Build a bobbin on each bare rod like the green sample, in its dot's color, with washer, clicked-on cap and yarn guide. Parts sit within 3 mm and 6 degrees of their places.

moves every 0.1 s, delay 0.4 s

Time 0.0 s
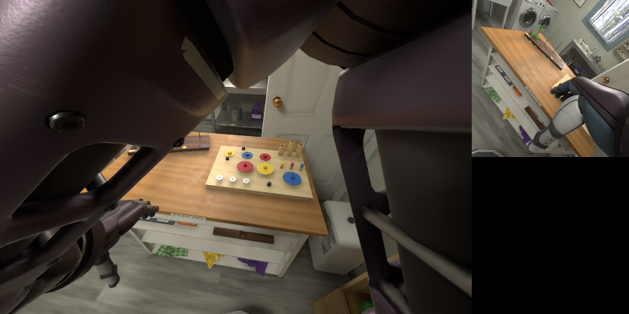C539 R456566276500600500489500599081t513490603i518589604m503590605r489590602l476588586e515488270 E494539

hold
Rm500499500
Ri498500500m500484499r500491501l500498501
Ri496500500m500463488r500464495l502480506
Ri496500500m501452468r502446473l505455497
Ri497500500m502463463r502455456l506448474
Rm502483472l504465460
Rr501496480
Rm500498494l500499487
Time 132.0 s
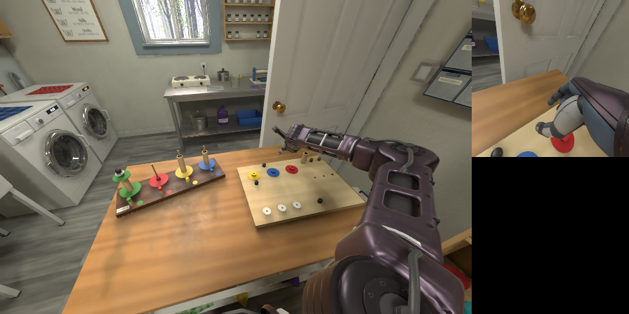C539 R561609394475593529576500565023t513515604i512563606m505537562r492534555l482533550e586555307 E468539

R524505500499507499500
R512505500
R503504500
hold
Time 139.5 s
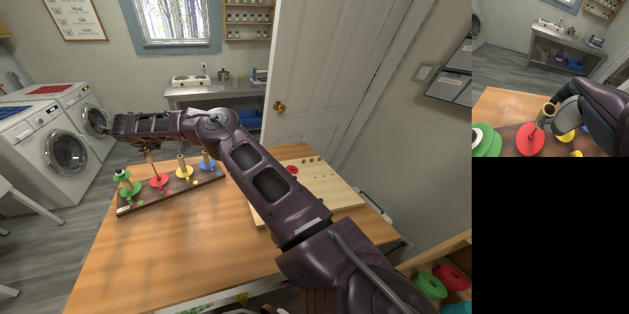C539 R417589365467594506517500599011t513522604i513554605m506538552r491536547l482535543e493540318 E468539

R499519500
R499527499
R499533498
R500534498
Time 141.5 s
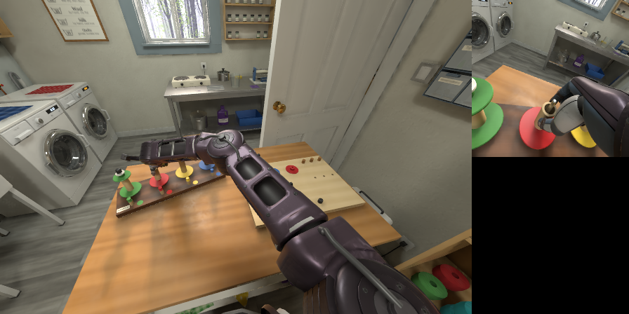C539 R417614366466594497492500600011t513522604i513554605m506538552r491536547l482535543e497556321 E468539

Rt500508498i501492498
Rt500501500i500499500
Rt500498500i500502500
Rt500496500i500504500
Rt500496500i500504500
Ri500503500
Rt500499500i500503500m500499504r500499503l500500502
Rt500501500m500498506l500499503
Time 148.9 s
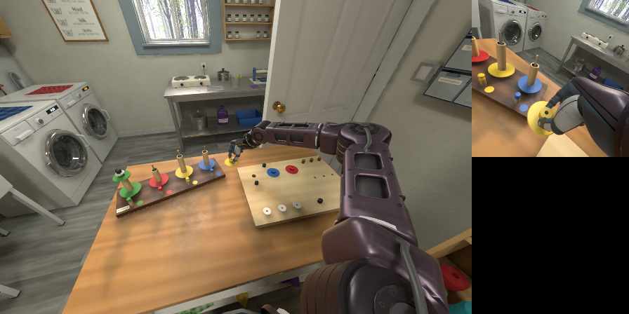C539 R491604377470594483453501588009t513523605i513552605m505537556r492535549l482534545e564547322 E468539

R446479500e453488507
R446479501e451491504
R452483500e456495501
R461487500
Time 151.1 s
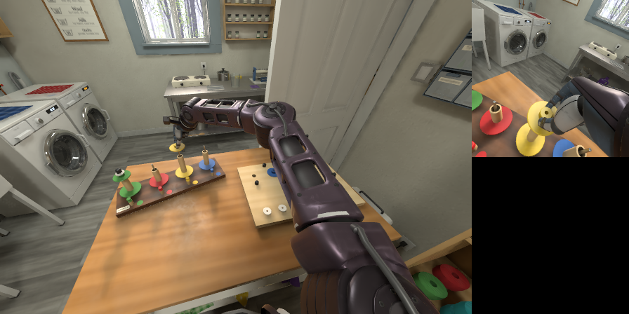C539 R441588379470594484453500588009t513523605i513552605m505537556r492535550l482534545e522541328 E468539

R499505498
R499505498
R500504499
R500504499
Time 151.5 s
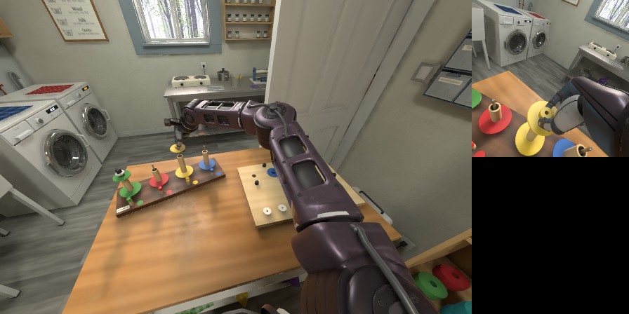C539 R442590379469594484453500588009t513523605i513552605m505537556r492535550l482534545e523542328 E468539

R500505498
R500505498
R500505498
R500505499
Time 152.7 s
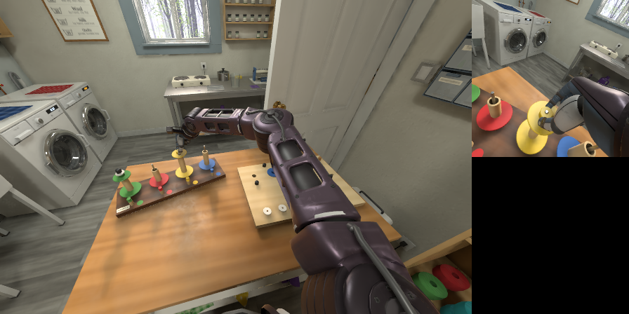C539 R442597379470594484453500588009t513523605i513552606m505537556r492535550l482534545e522545329 E468539

Rr500501499
Rm500500498
Rl500501499
hold
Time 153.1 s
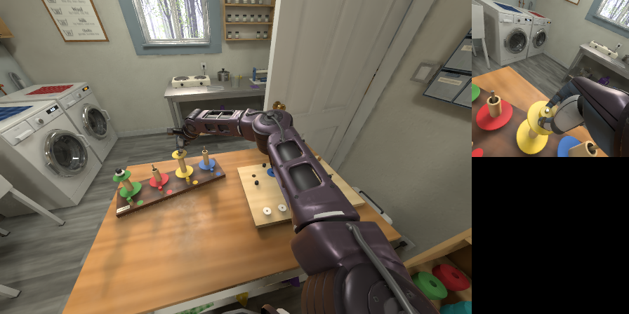C539 R441597379470594484453500588009t513524604i513553606m505537556r492535550l482534545e522546329 E468539

hold
R499498498t500510497i502490497m500501499r499500499
R499496498t500511497i502489496l500500499
R499495498t500512497i502487496
R499497498m500500499r500500499
R499500498t501509498i501492498
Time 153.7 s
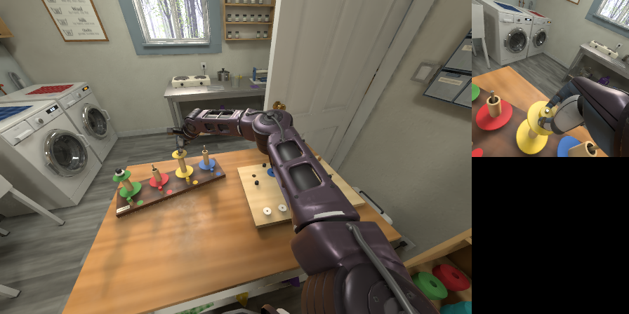C539 R441597379470594484453500588009t513524604i513552606m505537554r492536549l482535544e522546329 E468539

R499503498t501506498i501495498m500500501
R500504499r500500501l501500501
R500505499i501494498m500499502r500500502l501499502
R500505499m500499502
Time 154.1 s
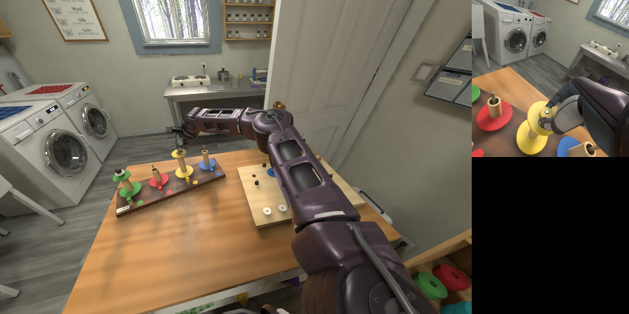C539 R441596379470594484453500588009t513524604i513552606m505538553r491536547l481535543e522545329 E468539

R499499499t500508498i501491498
Rm500501500r500500499l500500499
Rm500501499l500501499
R500500498m500501498
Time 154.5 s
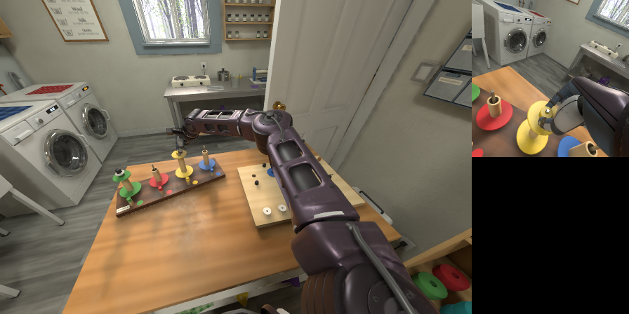C539 R441597379469594484453499588009t513524604i513553605m505537554r491536549l482534544e522546329 E468539

Rt500509498
hold
Rt501509498i502490497l500500499
R499498498t501511497i502488496r500501499
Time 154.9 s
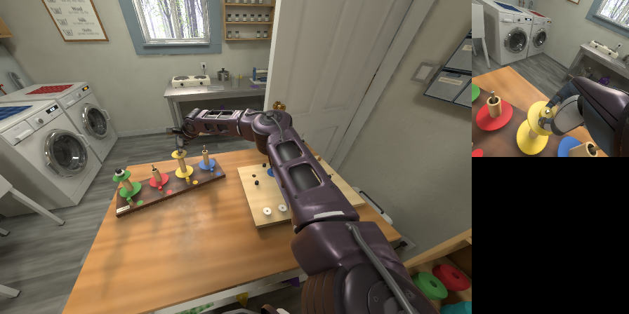C539 R441597379470594484453500588009t513524604i513552606m505538555r491536548l482535544e522546329 E468539

R499496498499500500500t501512497i502487496
R499495497m500500499
R500497498
R500500498t501508498i501491497
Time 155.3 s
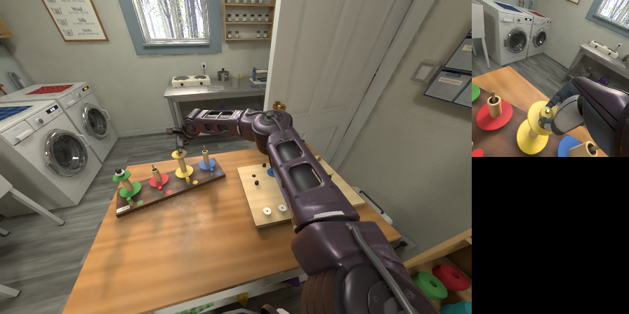C539 R441597379470594484453500588009t513524604i513552606m505538553r491536548l482535543e522546329 E468539

R500503498t502504499i501494498m500500501r500499500l501500501
R500505498m500499502r500499501
R499505498i501493498m500499503r500499502l501499502
R499506498t501506499
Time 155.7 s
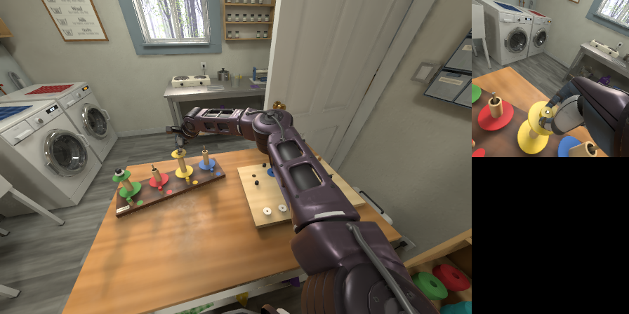C539 R441596378469594483453500588008t512524604i513552606m506538553r492536547l482535543e522546329 E468539

R499499498t500507499i501491498m500500501
Rm500500499r500500499
Rl500501499
Rt501507498
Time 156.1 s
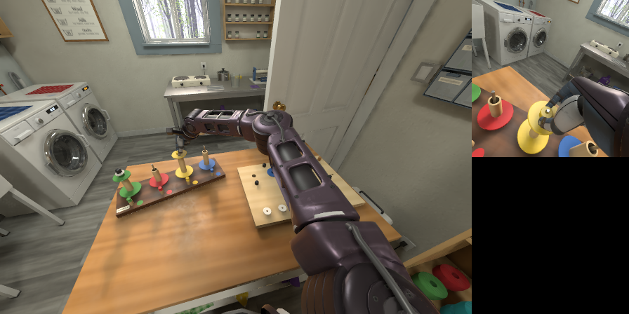C539 R441597379469594484453500588009t513524604i513553606m506537555r492535549l482534544e522546329 E468539

hold
hold
Rt502509498i502489497m500501499r500501499
R499497499t502510497i502488496l500500499
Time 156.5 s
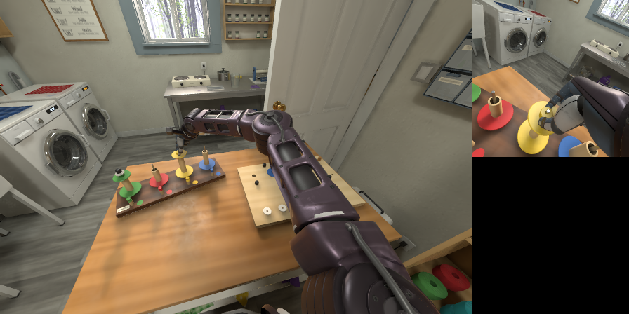C539 R441597378470594483453500588008t513524604i513553606m506537554r492535549l482534544e522546329 E468539

R499495500501500500500t501512497i502486496
hold
R499499499t501509498i502490497
R499502499t501506498i501494498
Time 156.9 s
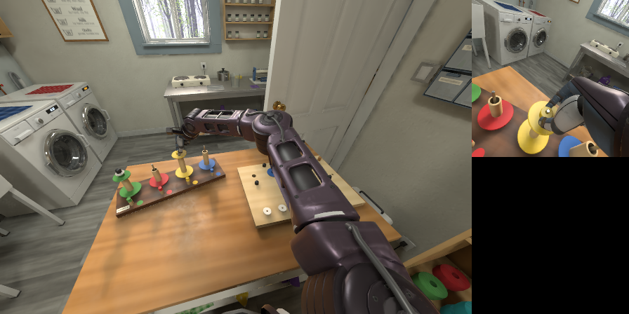C539 R441597378470594483453501588009t513524604i513553606m506538553r492536548l482535544e522546329 E468539

R499504499i501495498m500500501r500499501l500500501
R500505498m500499502
R500505498r500499502l501499502
R500505499
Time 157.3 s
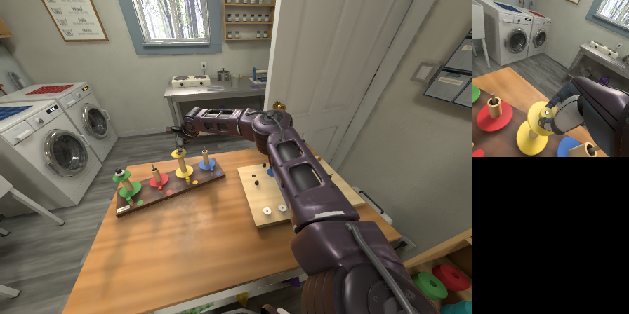C539 R441597379470594484453500588009t512523604i513552606m506538553r492536547l482535543e522546329 E468539

R499504499
hold
hold
hold
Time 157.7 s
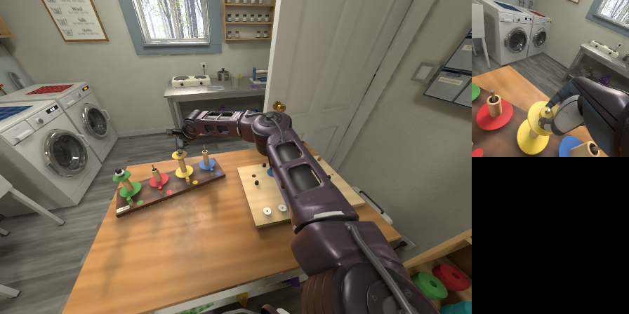C539 R441599379469594484453500588009t513523604i513552605m506537555r492535549l482534545e522547329 E468539

Rt501504499i500496499m500500501
Rt500501500i500499500m500500501
Rt500498500i500502500m500500499
Rt500497500i500504500m500500499
Rt500497500
Ri500504500m500500501
Rt500500501i500503500m500499503r500499502l500500501
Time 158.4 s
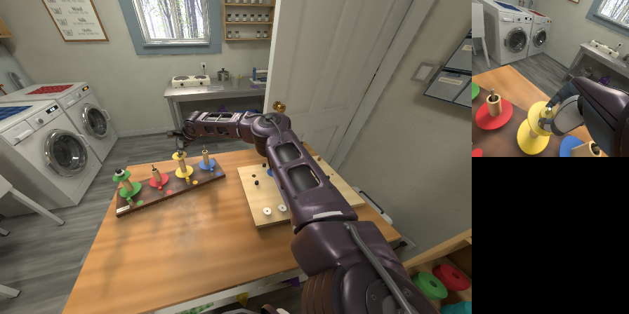C539 R441599379469594484453500588010t513522604i513553606m506537556r492535550l482534545e521548329 E468539

Rt500501500m500500505r500498503l500500503
R502497499t500498500i500504500m500500505r500498503
R508490499t500497500m499501504r500499502
R518486499500501500500m499500503r500500502l500500501
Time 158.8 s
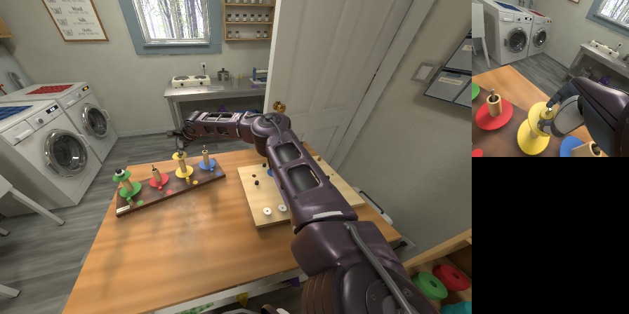C539 R441599379469594484453500588015t512519604i513557605m506536556r492535550l482534545e521548329 E468539

R534490499l500500501
R548499499500502500500m500500501l500500501e545493500
R556506500500502500500r500500501l500500501
R557510500500502500500
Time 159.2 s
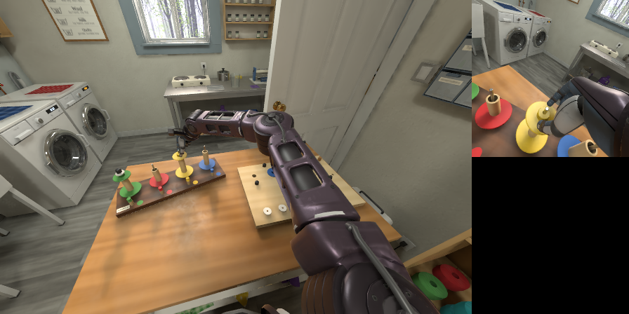C539 R444597379469594484454500589019t512518604i513561605m505537561r492533553l482534548e525546329 E468539

R557512500r500501501l500499501
R558513499500502499500
R558513499500502499500
R557513500500502500500e542507484
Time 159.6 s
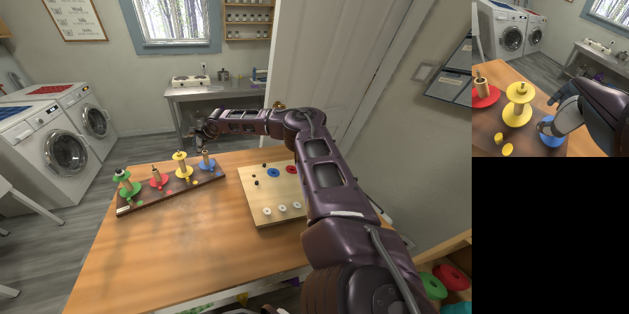C539 R465598379469594485456499590020t512517605i513562606m505536562r492533554l482534549e544545328 E468539

R557513500499502500500
R557512500500502500500
R556512500500502500500
R557513500500502500500
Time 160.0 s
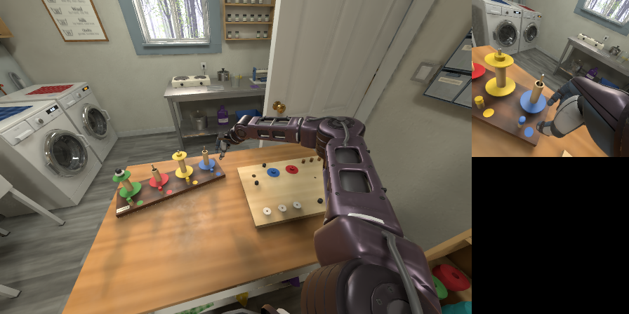C539 R488604380469594486458499591020t512517605i513562606m505536562r492534555l482533550e563548323 E468539

R557513500500502499500
R558513500500502499500
R557513500500502499500
R555514501500502500500
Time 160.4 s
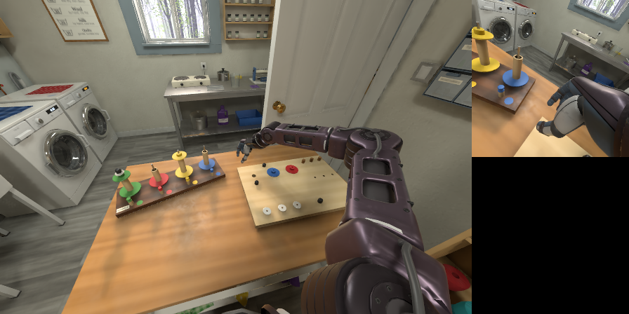C539 R511609380468594487461499592020t512517605i513562606m505536562r492534555l482533550e577552315 E468539

R548515501500502500500
R540516500
R528517500
R517516500
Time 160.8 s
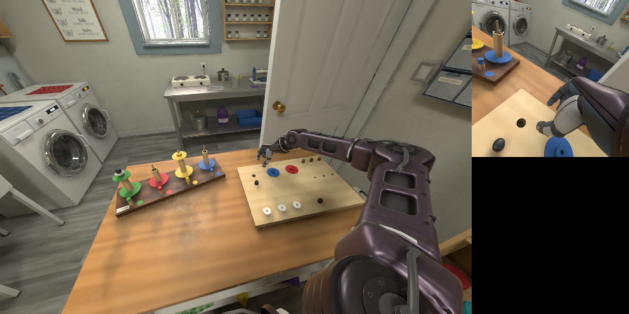C539 R532614381468594488463500593020t512517605i513562606m505536562r492534555l482533550e584555309 E468539

R506511500
R501505499
hold
R499500498
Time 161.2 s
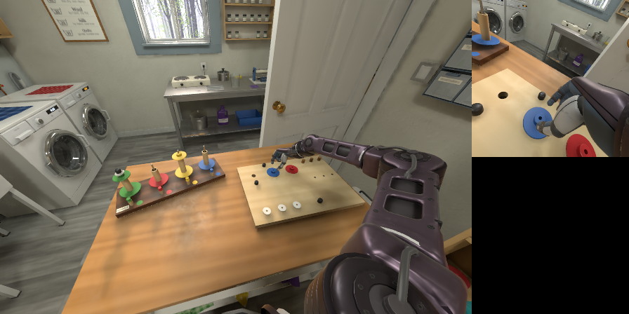C539 R546620381468594488465500594020t512517605i513562606m505536562r492534555l482533550e588557305 E468539

R499500499
R499500499500501500500
hold
hold
hold
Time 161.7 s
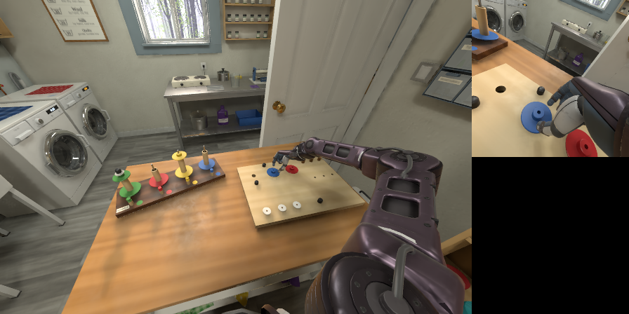C539 R548623381468594488465500594020t512517605i513562606m505536562r492534555l482533550e588557305 E468539

hold
hold
R498499500
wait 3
R495502497
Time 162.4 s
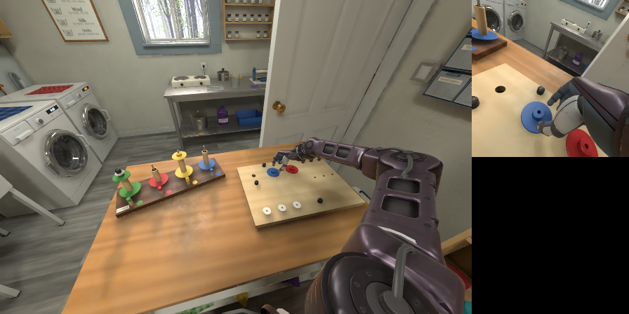C539 R547623381468594488466500594020t512517605i513562606m505536562r492534555l482533550e588557305 E468539

R491504495t500506500i499495500
R492508495
R495510497i500494500
R497507499t500505500i500494500
R498503499t500504500i501494500
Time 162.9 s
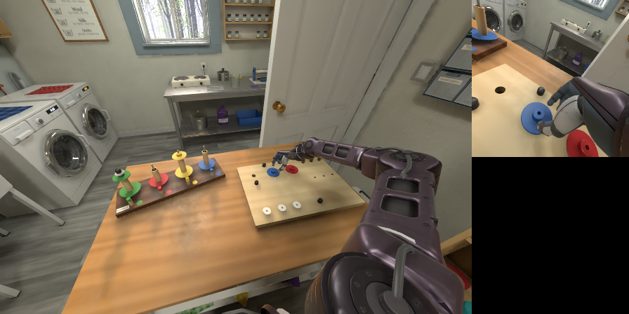C539 R546623381468594488465500594020t512517605i513562606m505536562r492534555l482533550e587558306 E468539

Rt500504500
R499501499t500501499
Rt500505499i501492498
Rt500510497i501488496m500500497r500500498l501500498
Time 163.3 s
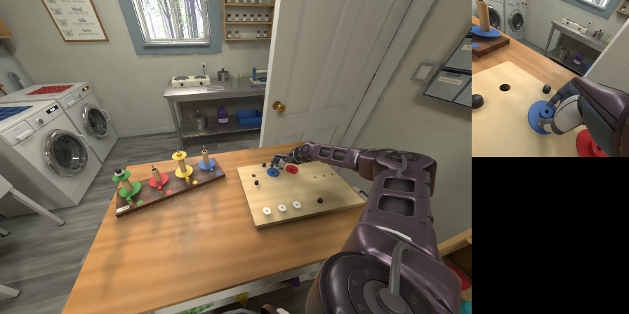C539 R545626380468594489466500594010t513523605i512555606m505536562r492534555l482533550e587558306 E468539

Rt501514496i502487495
R499498499r500500497
R499494499t500513496i502488496m500500497l501500498
R499486499t500511497i501489497r500500498
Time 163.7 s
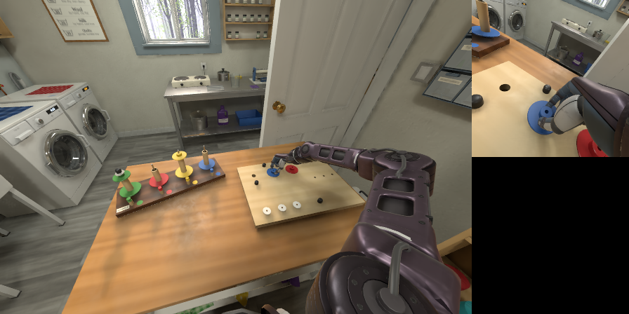C539 R545626380468594489466500594009t513523605i513553606m505537562r492534555l482533550e587558306 E468539

R499477499t500507498i501493498m500500497r500500498l500500498
R492473500t500506499i501494499m500500497r500500498l500500498
R480473501
R465475503m500500499r499501499l500501499
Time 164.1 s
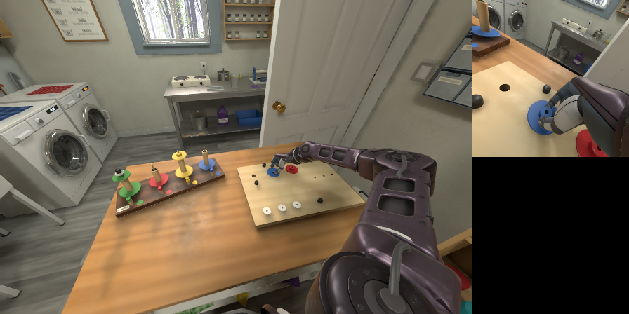C539 R545626380468594488466500594008t513524604i513553605m505537559r492534552l483533548e587558306 E468539

R454477505m500500501
R447479507
R446480507
R446481507
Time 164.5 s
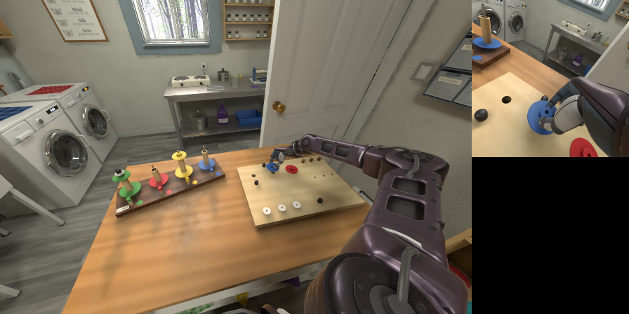C539 R540615381468594489466500594009t513524605i513553606m505537555r492534550l483533545e587556306 E468539

R446481506
R446481506
R446480506e462477521
R446480507
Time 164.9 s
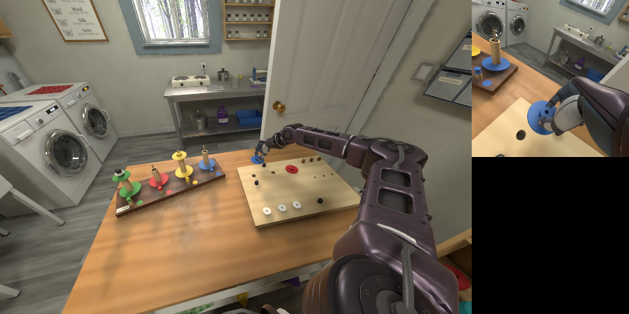C539 R520607384468594488466500594009t513524605i513554606m505537556r491535550l482534545e578554314 E468539

R447479507
R446482506
R447482506
R452485505500500500500
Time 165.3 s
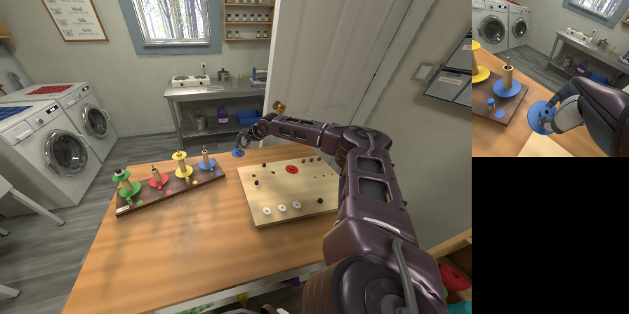C539 R498600387468594488465500594009t513524605i513554606m505537556r491535550l482534545e564547322 E468539

R462489503
R473494502
R480498502e480498502
R487502501
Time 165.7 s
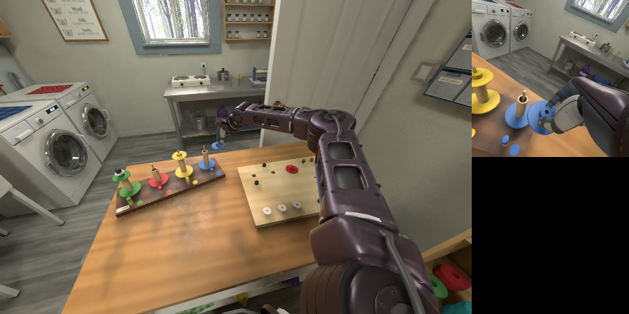C539 R477592390468594488465500594009t513524605i513554606m505537556r491535550l482534545e546544328 E468539

R494503500
hold
R500500498
hold
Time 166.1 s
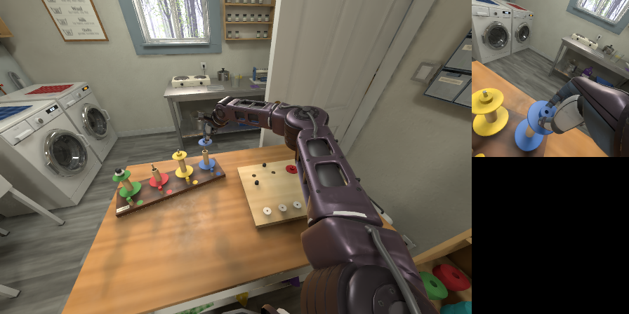C539 R466591391468594488465500594009t513524605i513554606m505537556r491535550l482534545e537543329 E468539

hold
hold
R500499499
hold
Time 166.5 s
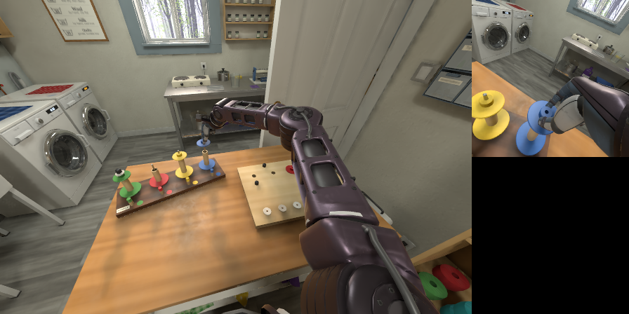C539 R465592391468594488465500594009t513524605i513554606m505537556r491535550l482534545e537544329 E468539

R501501499
R501504499
R501505499
R500505498
R499505498
R499505498
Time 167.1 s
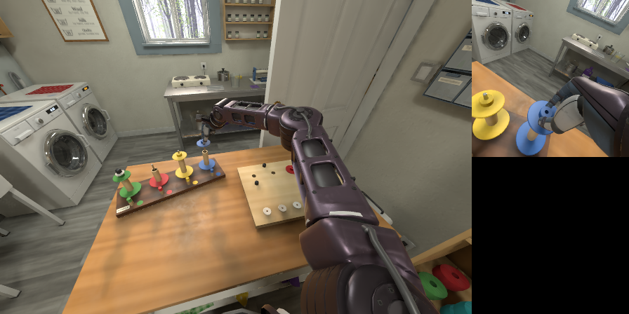C539 R466593392468594488465500594009t513524605i513554606m505537556r491535550l482534545e537544329 E468539

R499504499
R500504499
R500505499
R500505498
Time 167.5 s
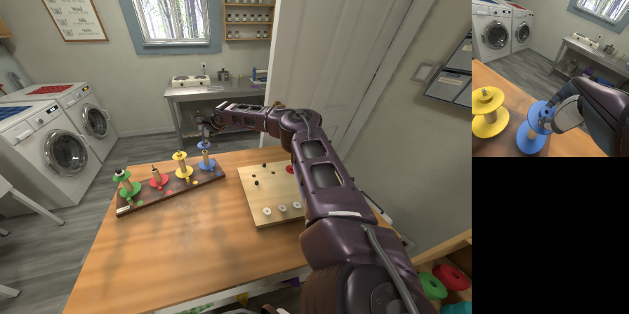C539 R466595391468594488465500594009t513524605i513554606m505537556r491535550l482534545e537545329 E468539

R499505498
R499505498
R499505499t501507498
R499504499
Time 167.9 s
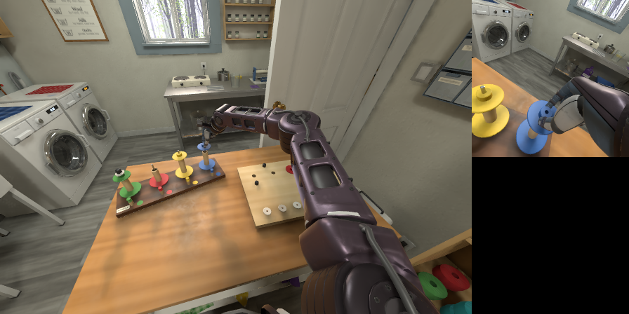C539 R466597392468594488465500594009t513524605i513553606m505537556r491535550l482534545e537547329 E468539

R500504499
R500505499
R500505499
R499505498
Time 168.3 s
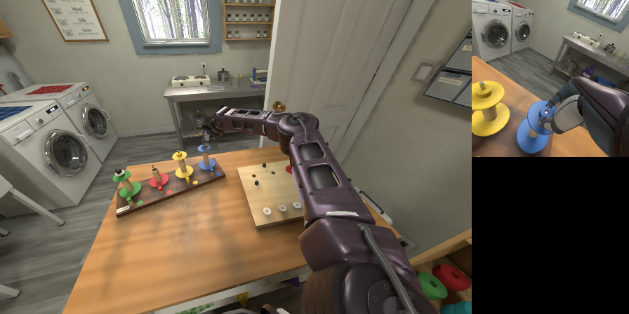C539 R466600392468594488465500594009t513524605i513553606m505537556r491535550l482534545e537548329 E468539

R499505498
R500504499
R500502499
hold
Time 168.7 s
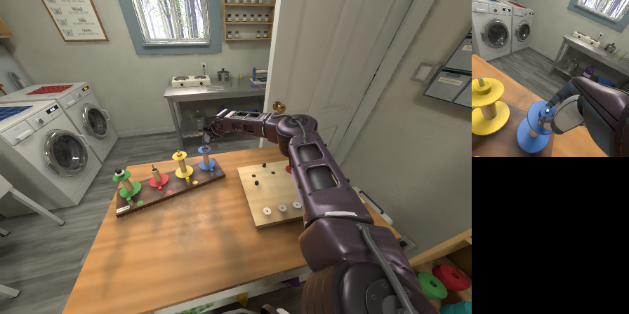C539 R466602392468594488465500594009t513524605i513553606m505537556r491535550l482534545e537549330 E468539

hold
hold
Rt500505499i500495499
Rt500502500i500498500
